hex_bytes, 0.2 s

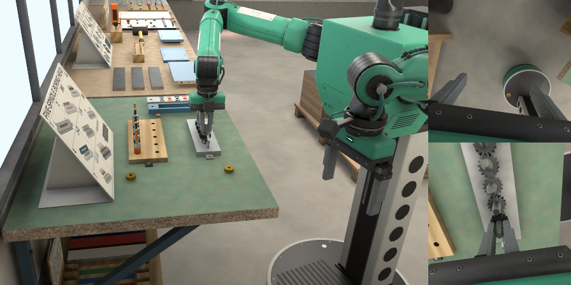R -5 601 1281, 0 100 1, 98 0 18, 13. L 259 417 648, 0 100 0, -42 0 91, 110. Base. Camera 675, 2 46 89, 100 -4 0

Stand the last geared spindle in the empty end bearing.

8027FE858800800800FFF800800800800800800000800800800
